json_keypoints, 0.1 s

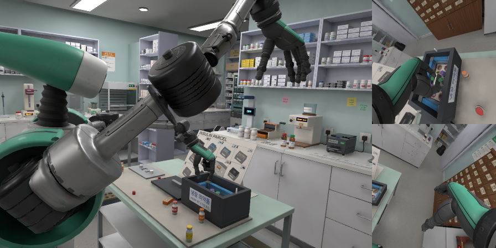R 568 -135 556, -1 0 -100, 100 0 -1, 96, tips 15 -12 123, 21 106 124, 4 106 125, -13 107 122, -28 104 102. L 548 211 162, 0 1 -100, -81 58 1, 12, tips 15 -28 124, 15 -67 126, 6 -43 73, -10 -40 65, -22 -39 59. Base. Camera 96 -665 523, 38 91 -15, 93 -38 4
{"right": {"points": [569.1, -134.8, 676.1, 510.4, -134.9, 556.4, 626.4, -134.7, 555.8], "thumb": [15.0, -12.0, 123.1], "index": [21.1, 105.6, 124.2], "middle": [4.0, 106.3, 125.3], "ring": [-12.5, 106.7, 121.6], "little": [-28.1, 104.4, 102.2]}, "left": {"points": [547.9, 209.5, 282.2, 534.9, 220.5, 162.3, 561.1, 201.7, 162.1], "thumb": [14.9, -27.7, 124.3], "index": [15.2, -66.8, 125.6], "middle": [6.0, -43.1, 73.2], "ring": [-10.2, -40.4, 65.3], "little": [-21.7, -39.1, 58.7]}, "base": [0.0, 0.0, 0.000]}

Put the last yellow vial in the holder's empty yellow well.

{"right": {"points": [568.9, -135.1, 676.0, 510.3, -135.2, 556.3, 626.3, -135.0, 555.8]}, "left": {"points": [509.2, 163.5, 291.8, 493.8, 166.9, 171.8, 523.9, 155.6, 171.9], "thumb": [14.8, -27.6, 124.3], "index": [15.1, -66.3, 125.8], "middle": [5.8, -43.4, 73.3], "ring": [-10.2, -40.4, 65.5], "little": [-21.5, -39.1, 59.0]}, "base": [0.0, 0.1, 0.000]}
